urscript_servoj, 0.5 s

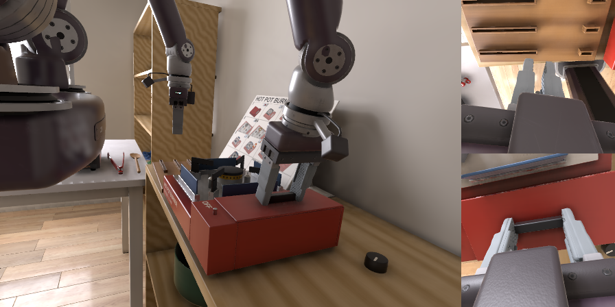R joints 2 25 31 100 33 29 -122, 423 -140 103, 0 27 -96, 100 0 0, 59. L joints 20 3 43 106 0 29 -36, 347 294 147, -1 -1 -100, -26 -97 1, 14. Torso joints 724. Base. Camera 158 -492 262, 41 88 -22, 91 -41 7
servoj([0.0290, 0.4422, 0.5324, 1.7428, 0.5813, 0.5047, -2.1217]) # right
rq_move(94) # right
servoj([0.3546, 0.0493, 0.7493, 1.8442, 0.0077, 0.5044, -0.6217]) # left
rq_move(218) # left
set_torso([0.724])
set_base([0.000, 0.000, 0.0000])

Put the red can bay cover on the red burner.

servoj([0.0292, 0.4449, 0.5309, 1.7397, 0.5755, 0.5091, -2.1244]) # right
rq_move(62) # right
set_base([0.000, 0.000, -0.0001])
